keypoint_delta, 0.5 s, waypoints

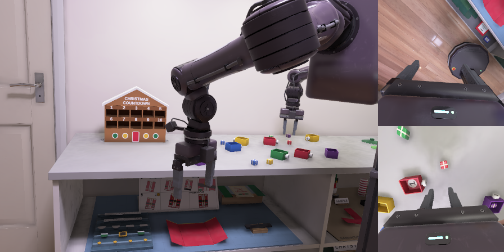R 531 296 1461, 0 100 -1, 97 0 -24, 36. L 31 300 704, 0 100 0, 67 0 74, 110. Base. Camera 372, 1 20 98, 100 -6 0

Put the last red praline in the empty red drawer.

R526512554505499492499499510 L500500500 B500500500
